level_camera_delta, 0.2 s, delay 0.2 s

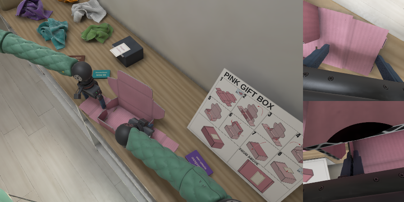R -9 984 554, 43 69 58, -81 0 59, 3. L -288 1004 706, 9 99 -7, -81 11 58, 110. Base. Camera 1037, 0 82 58, 100 0 0

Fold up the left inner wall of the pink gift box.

R499509501498499502497 L527457482496500493499 B500500500
